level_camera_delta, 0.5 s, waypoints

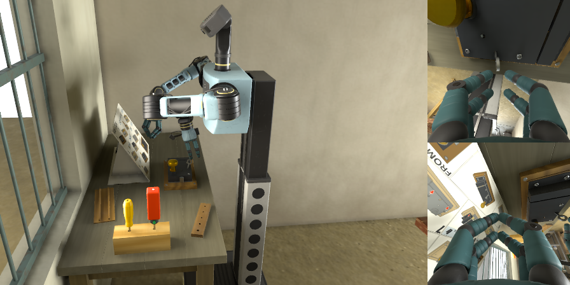R -299 670 1597, -8 82 -56, 99 0 -15, 0, tips 18 -6 131, 19 7 130, -19 5 130, -19 -8 130. L -76 714 1474, 25 96 -10, -17 14 98, 18, tips 19 17 131, 19 -17 130, -19 -17 131, -19 17 131. Base. Camera 830, 1 40 92, 100 -2 0

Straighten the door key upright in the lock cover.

R500500500500500500500t500502499i500496499m500496499r500504499 L496513496500500500502t500500500i500499500m500499500r500501500 B500500500
